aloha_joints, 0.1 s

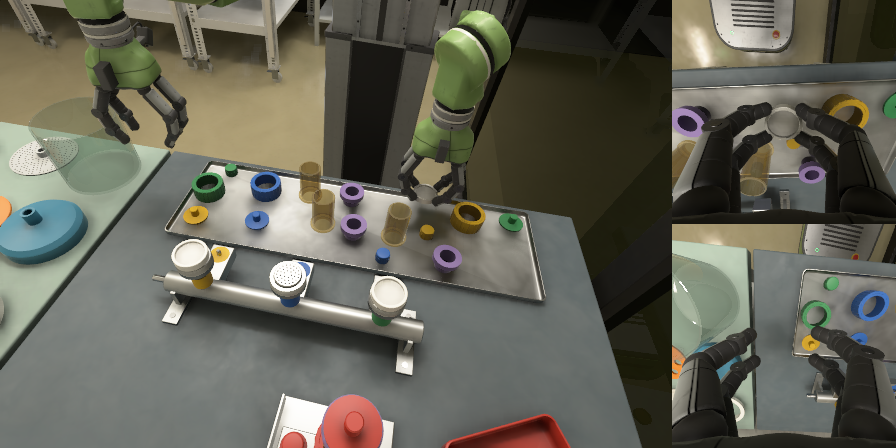R joints 15 -26 74 63 124 143 8, 441 -291 146, 0 0 -100, -19 98 0, 60, tips 18 -38 146, 18 38 146, -18 38 147, -18 -38 146. L joints -3 -33 38 102 129 136 44, 341 181 60, 1 0 -100, -2 100 0, 25, tips 19 19 146, 18 -21 146, -18 -21 146, -18 21 146. Torso joints 836. Base. Camera 852 132 518, -63 -14 -76, -27 96 4
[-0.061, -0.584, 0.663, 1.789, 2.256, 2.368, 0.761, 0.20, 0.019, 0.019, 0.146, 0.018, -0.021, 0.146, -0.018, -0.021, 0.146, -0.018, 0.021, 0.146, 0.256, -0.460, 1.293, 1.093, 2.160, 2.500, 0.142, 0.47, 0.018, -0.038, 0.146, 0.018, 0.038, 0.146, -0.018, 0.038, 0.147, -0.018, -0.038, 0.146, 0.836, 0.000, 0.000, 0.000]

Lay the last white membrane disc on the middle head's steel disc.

[-0.121, -0.529, 0.854, 1.656, 2.071, 2.610, 0.635, 0.08, 0.018, 0.010, 0.143, 0.018, -0.006, 0.141, -0.018, -0.006, 0.141, -0.018, 0.006, 0.140, 0.256, -0.457, 1.291, 1.091, 2.161, 2.499, 0.143, 0.48, 0.018, -0.038, 0.146, 0.018, 0.038, 0.146, -0.018, 0.038, 0.147, -0.018, -0.039, 0.146, 0.836, 0.000, 0.000, 0.000]
